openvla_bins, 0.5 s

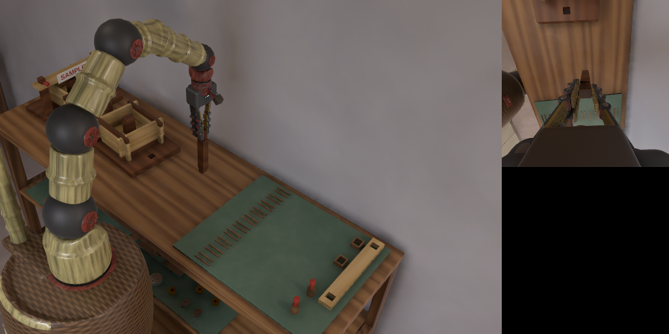R -164 -123 1834, -5 75 66, 68 -45 57, 24. Base. Camera 2161, 5 -75 -66

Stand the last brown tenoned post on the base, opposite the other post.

44 96 160 128 128 128 30 128 128 128
